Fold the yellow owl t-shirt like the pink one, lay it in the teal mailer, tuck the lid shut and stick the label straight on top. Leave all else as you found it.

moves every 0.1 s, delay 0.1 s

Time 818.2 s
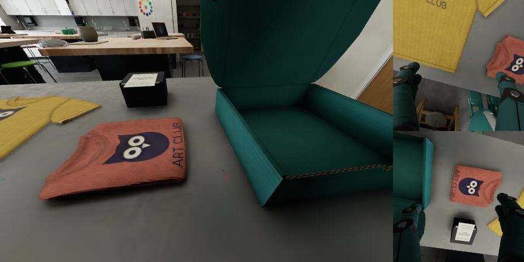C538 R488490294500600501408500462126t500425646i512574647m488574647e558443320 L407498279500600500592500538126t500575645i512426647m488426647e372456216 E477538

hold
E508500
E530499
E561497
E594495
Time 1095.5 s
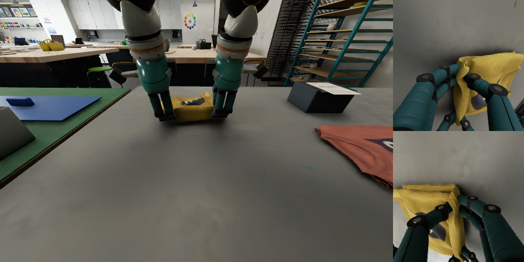C535 R515537332495594533509533406003t500485646i512505647m488504647e571432292 L482537328505594533487468594001t500513646i512495647m488496647e416444292 E500535

R500476502507501500500 L500475502507501500500e497483495
R500475502507501500500e501481492 L500475503507501500500
R500475501508501500500 L500476503508500501500
R500474501508501500500 L500475502508500501500
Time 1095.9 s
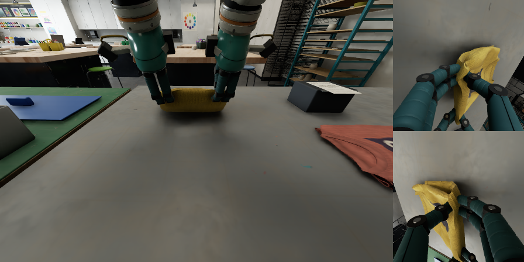C535 R515527333495591542508542410002t500485646i512505647m488504647e571426289 L482527329506591542488459590000t500513646i512495647m488496647e415438291 E500535

R501476501507501500500 L500476501507500500500
R501476500506502500500 L501475502507501500500
R501476499506502501500 L501475501506501501500
R501475499506502501500 L501475501506501501500e500483493
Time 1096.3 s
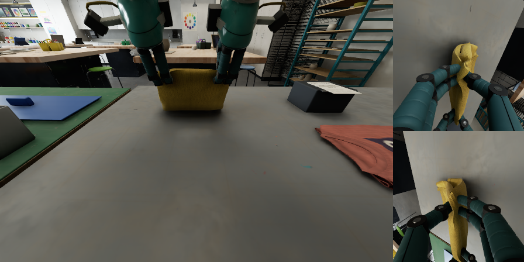C535 R515515333496585553506553415002t500485646i512505647m488504647e574418285 L482515330505585553489448585000t500513646i512495647m488496647e413432288 E500535

R501475499506502501500 L501475501507501501500
R501475499507502501500 L501475501507501501500
R501477498506502501500 L501477500506501502500
R501476498506502501500 L501475500506501502500
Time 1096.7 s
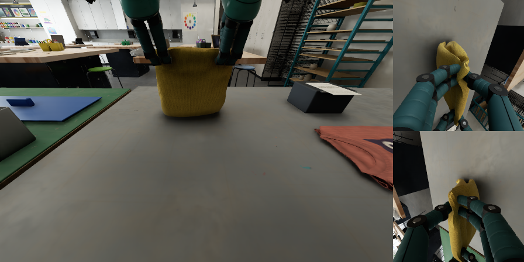C535 R515504333496579561502561421002t500485646i512505646m488503647e576413280 L482504331505579561491440579000t500513646i512496647m488496647e413426285 E500535

R501475497505502501500 L501475499505502501500
R501475495505502501500 L501476498505502501500e499485491
R500476493504502502500 L501476496505501502500e501485492
R501477492504502502500 L501477495504501502500e499487492
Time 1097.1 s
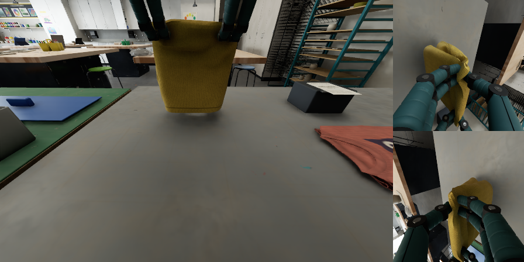C535 R516495332497575566500566425002t500484646i512504646m488503647e578409277 L483495330505575566494434575000t500513646i512496647m488497647e412422282 E500535

R501477491504502501500 L501477494504501502500
R501477490503502501500 L501477493503501501500
R501476490502502501500e512496491 L501477492502501501500
R501479488501501501500e513498492 L501478489501501501500
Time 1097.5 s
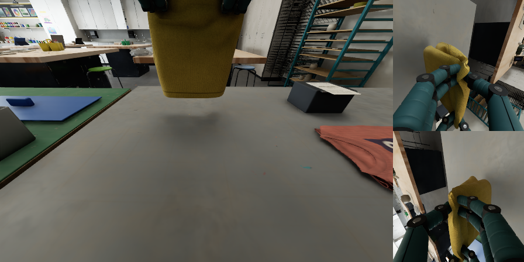C535 R516483327497571571495570429002t500484646i512504646m488503647e582404271 L483483327504571570497430571000t500513646i512496647m488497647e411415278 E500535

R501481487500501501500e512498493 L501480488500501501500
R500482489e509498494 L501483489
R500489491e507501498 L501490492
R501495496 L500495496
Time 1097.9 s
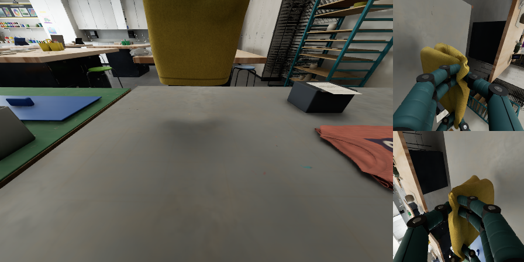C535 R517475323497571571494571429002t500484646i512504646m488503647e585403269 L484475323505571571498429571000t500513646i512496647m488497647e410412275 E500535

hold
R500501500
hold
hold
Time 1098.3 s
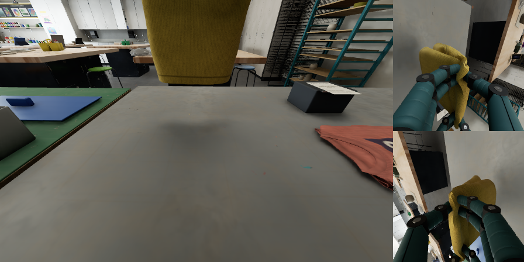C535 R517474321497571571494570429002t500484646i512504646m488503647e586403268 L484474322504571571498429571000t500513646i512496647m488497647e410411274 E500535

hold
hold
hold
hold
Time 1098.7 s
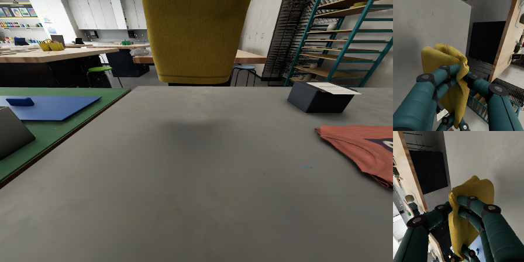C535 R517474321497571571494570429002t500484646i512504646m488503647e586403268 L484474322504571571498429571000t500513646i512496647m488497647e410411274 E500535

hold
hold
hold
hold
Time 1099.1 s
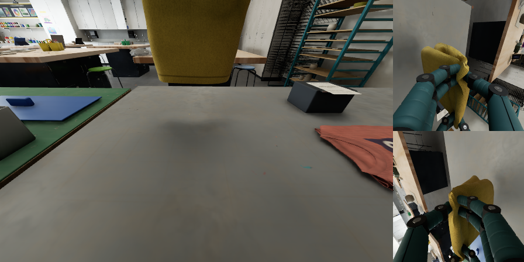C535 R517474321497571571494570429002t500484646i512504646m488503647e586403268 L484474322504571571498429571000t500513646i512496647m488497647e410411274 E500535

hold
hold
hold
hold
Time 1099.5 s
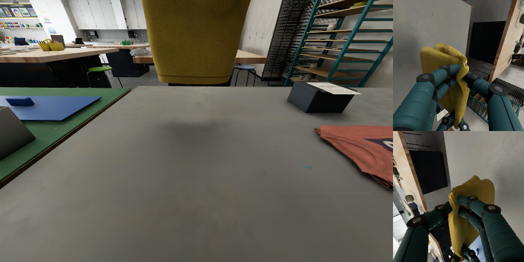C535 R517474321497571571494570429002t500484646i512504646m488503647e586403268 L484474322504571571498429571000t500513646i512496647m488497647e410411274 E500535

hold
hold
hold
hold
B500499500
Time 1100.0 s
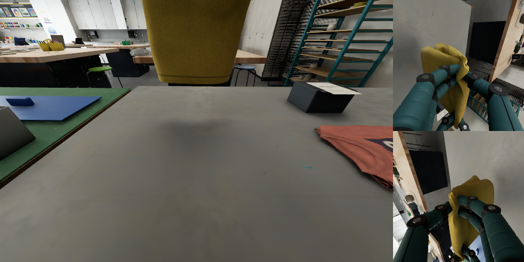C535 R517474321497571571494570429002t500484646i512504646m488503647e586403268 L484474322504571571498429571000t500513646i512496647m488497647e410411274 E500535

B499497500
B499495500
B499493500
B499491500
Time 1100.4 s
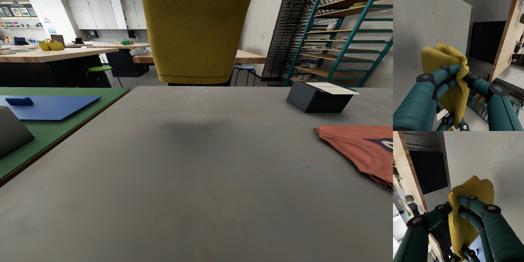C535 R517474321497571571494570429002t500484646i512504646m488503647e586403268 L484474322504571571498429571000t500513646i512496647m488497647e411411274 E500535

B498489500
B498487500
B497485500
B497483501
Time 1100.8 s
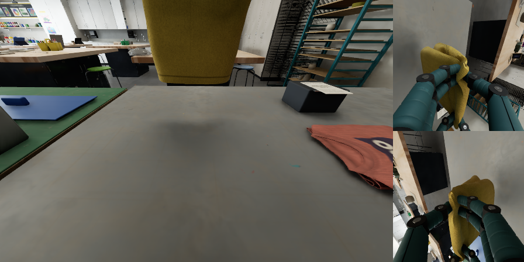C535 R517474321497571571494570429002t500484646i512504646m488503647e586403268 L484474322504571571498429571000t500513646i512496647m488497647e411411274 E500535

B497482501
B497480500
B496478500
B496476500
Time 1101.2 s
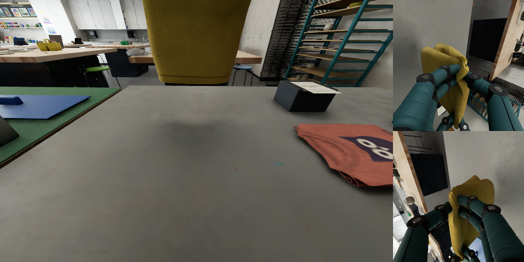C535 R517474321497571571494570429002t500484646i512504646m488503647e588403268 L484474322505571571498429571000t500513646i512496647m488497647e412411273 E500535

B496475500
B495473500
B495472501
B495470501
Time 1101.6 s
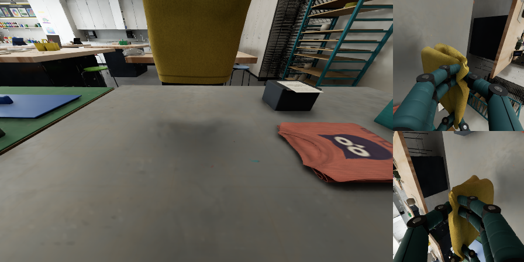C535 R517474321497571571494570429002t500484646i512504646m488503647e586403268 L484474322504571571498429571000t500513646i512496647m488497647e410411274 E500535

B495469500
B495468500
B494467501
B494466501
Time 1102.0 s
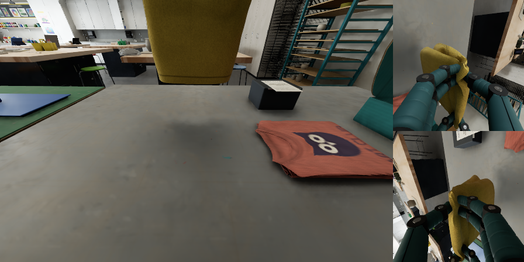C535 R517474321497571571494570429002t500484646i512504646m488503647e586403268 L484474322504571571498429571000t500513646i512496647m488497647e410411274 E500535

B494465500
B494464500
B494462501
B494462501
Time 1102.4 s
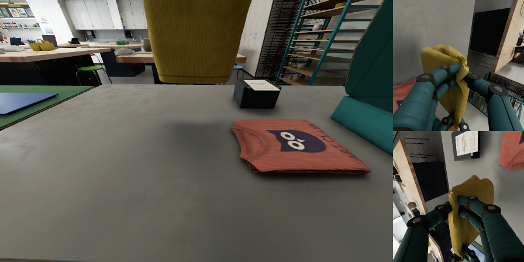C535 R517474321497571571494570429002t500484646i512504646m488503647e586403268 L484474322504571571498429571000t500513646i512496647m488497647e411411274 E500535

B493461500
B493461500
B493461501
B493460501
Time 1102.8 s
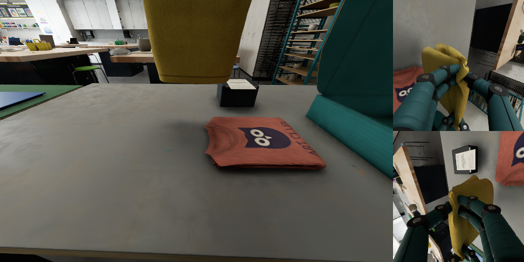C535 R517474321497571571494570429002t500484646i512504646m488503647e586403268 L484474322504571571498429571000t500513646i512496647m488497647e410411274 E500535

B493459500
B493459500
B493459501
B493460501
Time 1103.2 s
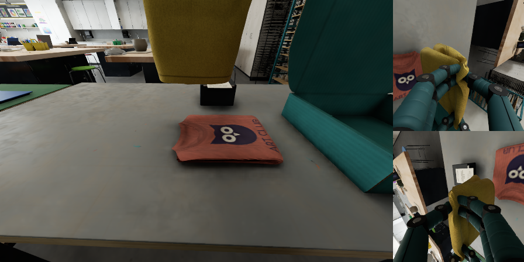C535 R517474321497571571494570429002t500484646i512504646m488503647e586403268 L484474322504571571498429571000t500513646i512496647m488497647e410411274 E500535

B494460500
B494460500
B493460501
B493460501
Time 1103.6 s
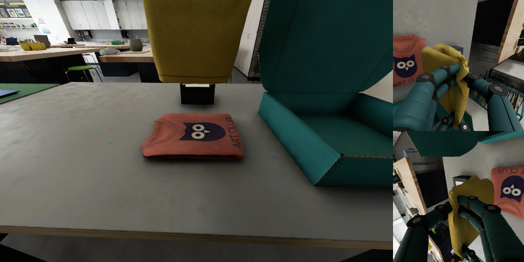C535 R517474321497571571494570429002t500484646i512504646m488503647e586403268 L484474322504571571498429571000t500513646i512496647m488497647e410411274 E500535

B493461500
B493462500
B494463501
B494463501
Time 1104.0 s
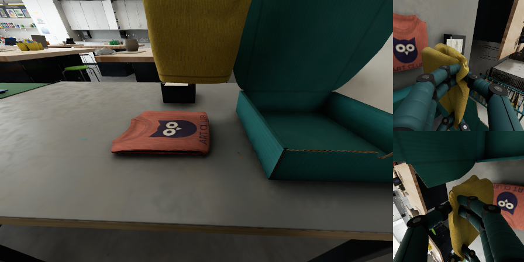C535 R517474321497571571494570429002t500484646i512504646m488503647e586403268 L484474322504571571498429571000t500513646i512496647m488497647e410411274 E500535

B494464500
B494465500
B494467501
B494468501
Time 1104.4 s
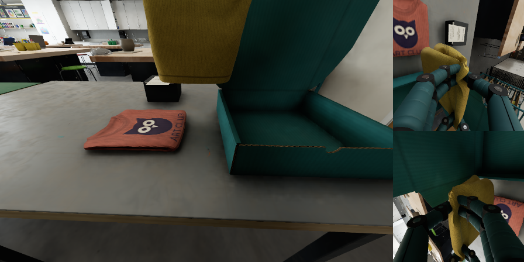C535 R517474321497571571494570429002t500484646i512504646m488503647e586403268 L484474322504571571498429571000t500513646i512496647m488497647e410411274 E500535

B495469500
B495470500
B495471500
B496473501
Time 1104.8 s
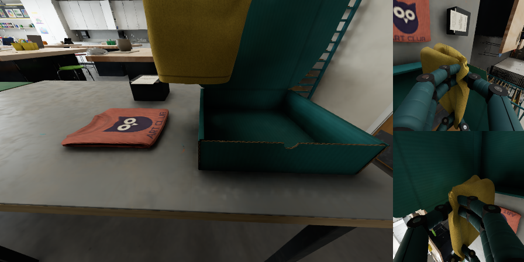C535 R517474321497571571494570429002t500484646i512504646m488503647e588403268 L484474322504571571498429571000t500513646i512496647m488497647e412411273 E500535

B496474501
B496476500
B496478500
B496479500
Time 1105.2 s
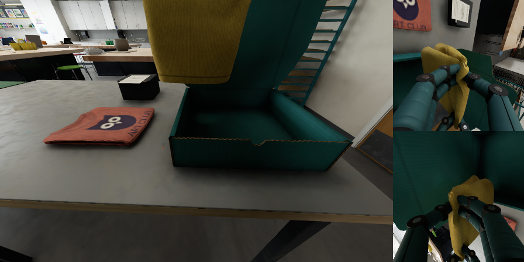C535 R517474321497571571494570429002t500484646i512504646m488503647e586403268 L484474322504571571498429571000t500513646i512496647m488497647e410411274 E500535

B497481500
B497483500
B497485501
B498486501
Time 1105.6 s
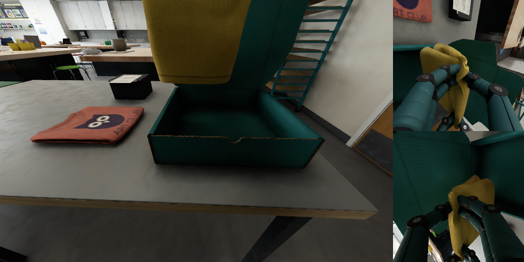C535 R517474321497571571494570429002t500484646i512504646m488503647e586403268 L484474322504571571498429571000t500513646i512496647m488497647e410411274 E500535

B498488500
B498491500
B499493500
B499494500
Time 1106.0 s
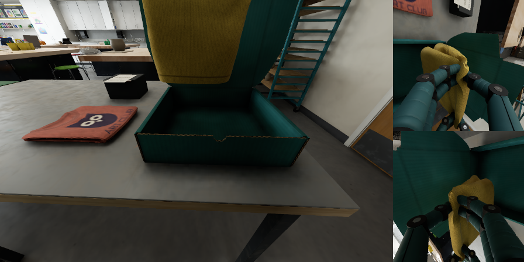C535 R517474321497571571494570429002t500484646i512504646m488503647e586403268 L484474322504571571498429571000t500513646i512496647m488497647e410411274 E500535

hold
B500498500
hold
hold
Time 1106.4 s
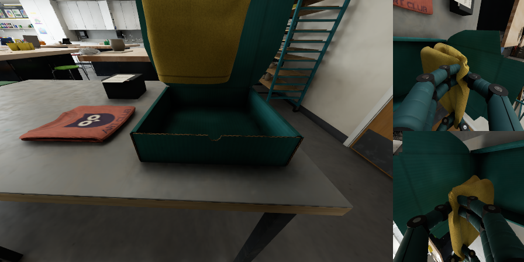C535 R517474321497571571494571429002t500484646i512504646m488503647e586403268 L484474322504571571498429571000t500513646i512496647m488497647e410411274 E500535

hold
hold
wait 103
R503501503 L503501503
R506502507 L506502508
